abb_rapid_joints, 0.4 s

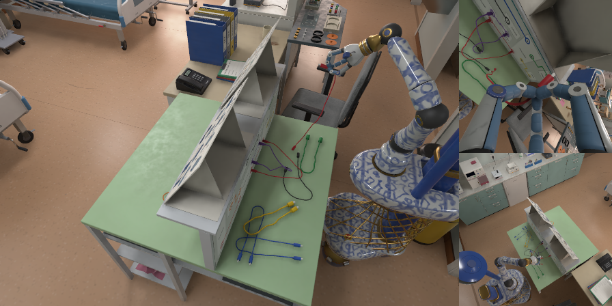R joints 95 -36 42 89 55 83 20, 475 -25 509, 69 -3 -72, 33 -87 36, 0, tips 0 -5 133, 7 4 129, -6 7 134. Torso joints 467. Base. Camera 529 1120 1185, 21 -62 -75, -95 -32 0
MoveAbsJ [95.5,-35.7,42.2,89.1,55.4,82.8,20.0], vmax, fine, tool0;
g_MoveTo 0.0;
Set_thumb [0.0,-5.5,133.2];
Set_index [7.3,4.5,129.4];
Set_middle [-6.3,6.7,133.8];
Set_torso [467.0];
Set_base [0.0,0.0,0.0];

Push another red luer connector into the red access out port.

MoveAbsJ [94.7,-33.3,38.8,79.6,54.2,89.5,24.5], vmax, fine, tool0;
g_MoveTo 2.5;
Set_thumb [0.0,9.0,121.3];
Set_index [-3.6,-2.5,119.4];
Set_middle [12.6,-7.5,114.9];
Set_base [0.0,0.1,0.0];
